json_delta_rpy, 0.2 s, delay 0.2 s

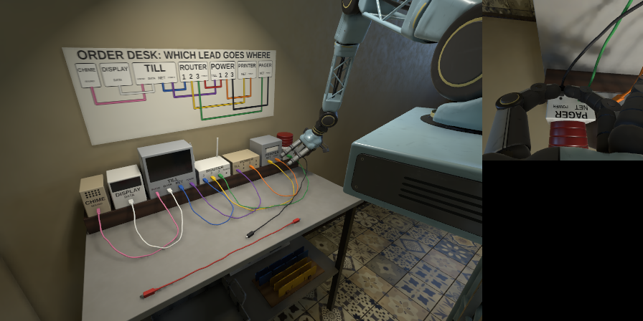R 670 -466 898, 48 -7 -88, 16 99 1, 4, tips 0 -15 159, 30 128 154, 0 12 161, -30 126 155. Base. Camera 67 530 1366, 68 -62 -40, -68 -73 -2

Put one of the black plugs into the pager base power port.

{"arm": {"position": {"x": 4.5, "y": -0.5, "z": -0.1}, "grip": 0.00}}
